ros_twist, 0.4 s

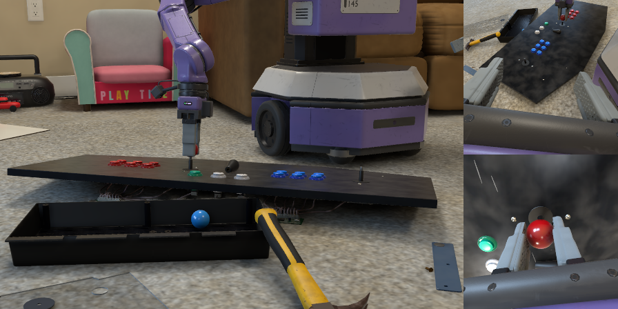R 244 -579 96, 9 -9 -99, -83 54 -13, 33. L 429 63 340, -7 -94 -32, -93 18 -33, 94. Camera 1527 -1069 389, -89 41 -22, 42 91 -1

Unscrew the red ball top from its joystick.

right_twist: {linear: {x: 0.000, y: 0.000, z: 0.000}, angular: {x: -0.21, y: 0.21, z: 2.19}}
right_gripper: {position: 0.000}
left_twist: {linear: {x: 0.000, y: 0.000, z: 0.000}, angular: {x: 0.00, y: 0.00, z: 0.00}}
left_gripper: {position: 0.094}
